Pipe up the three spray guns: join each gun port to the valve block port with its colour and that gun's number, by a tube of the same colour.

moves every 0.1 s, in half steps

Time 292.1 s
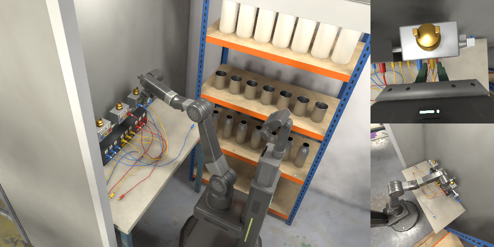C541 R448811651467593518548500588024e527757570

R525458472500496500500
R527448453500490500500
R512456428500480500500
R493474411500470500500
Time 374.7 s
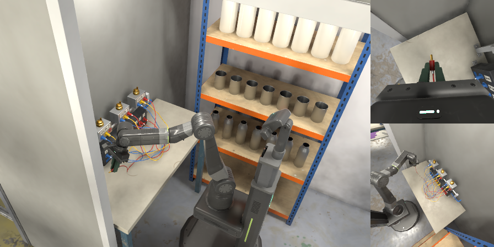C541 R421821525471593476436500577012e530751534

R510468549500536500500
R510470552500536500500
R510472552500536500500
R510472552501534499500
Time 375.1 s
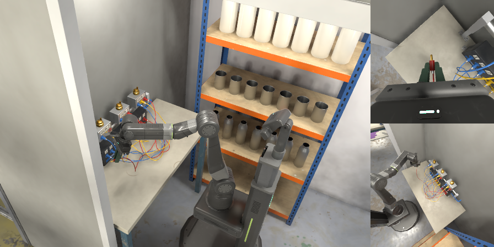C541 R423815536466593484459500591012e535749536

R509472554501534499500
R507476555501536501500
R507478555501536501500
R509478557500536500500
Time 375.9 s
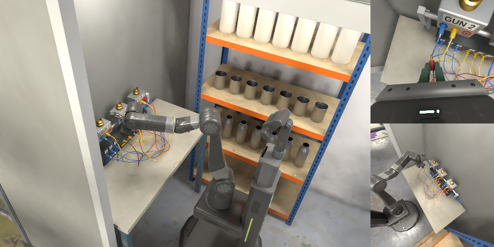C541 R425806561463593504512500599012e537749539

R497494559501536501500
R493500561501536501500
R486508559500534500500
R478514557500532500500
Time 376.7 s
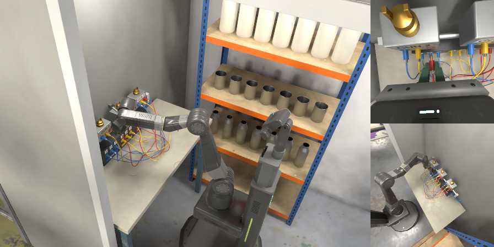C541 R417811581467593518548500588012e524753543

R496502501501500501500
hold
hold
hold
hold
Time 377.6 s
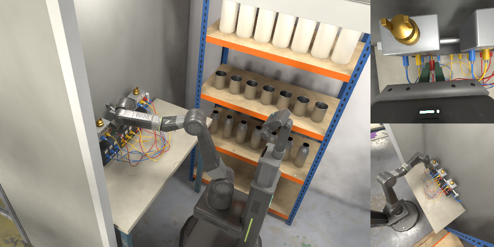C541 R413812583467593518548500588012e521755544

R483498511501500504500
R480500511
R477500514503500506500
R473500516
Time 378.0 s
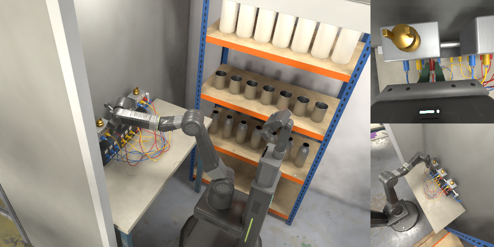C541 R411812584467593518548500588012e517756545

R472502517504500507500
R473502516
hold
hold
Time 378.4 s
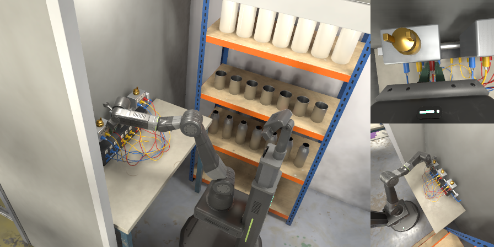C541 R410811585467593519548499588012e516757545

R492500506501500504500
R503498500500500503500
R507498499499500501500
R508498497
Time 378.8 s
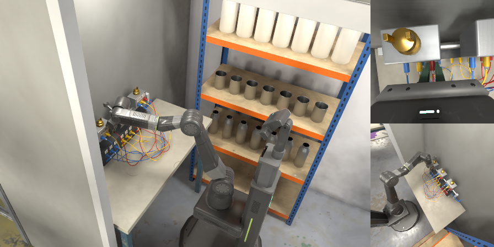C541 R410811585467593518548500588012e517756545

hold
hold
R507498499500500500512
R504498499
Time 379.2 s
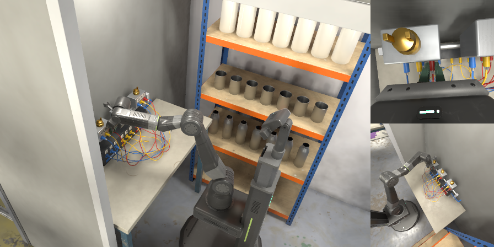C541 R410812585467593518548500588012e518756545

hold
hold
hold
hold
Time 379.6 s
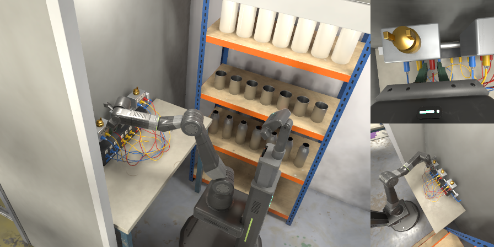C541 R410811584467593518548500588024e518756545

hold
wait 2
R511486497500500500516
R521472490
R541452479
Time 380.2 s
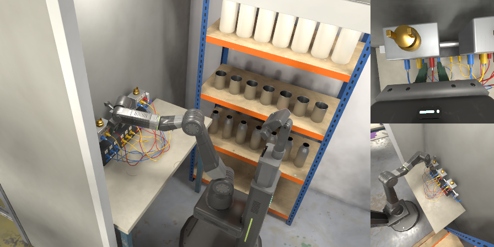C541 R412809583467593518548500588024e520755544

R556440469
R573438460
R580444456
R578452459
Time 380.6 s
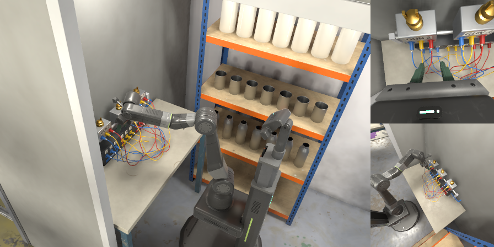C541 R427796575467593518548500588040e535749541

R565462466
R547474476
R530484484
R513492493
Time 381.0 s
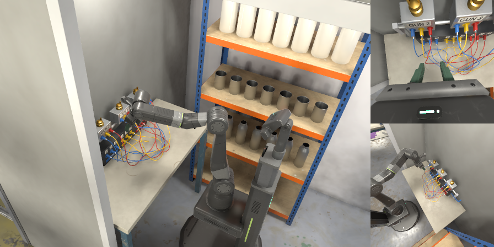C541 R437790570467593518548500588040e546747539

R504498499
hold
hold
hold
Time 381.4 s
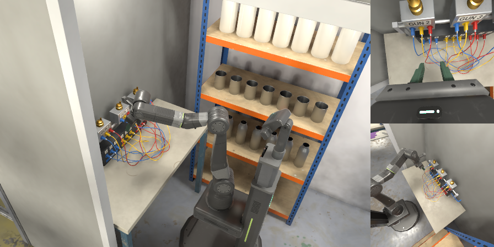C541 R438790569467593518548500588040e546747539

hold
hold
hold
hold
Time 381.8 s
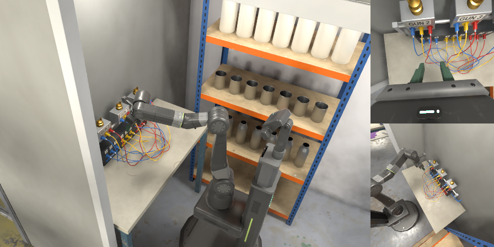C541 R438790569467593518548500588040e546747539

hold
hold
hold
hold
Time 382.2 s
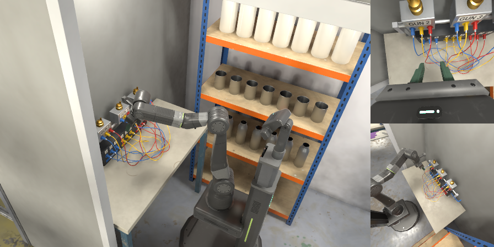C541 R438790569467593518548500588040e546747539

done
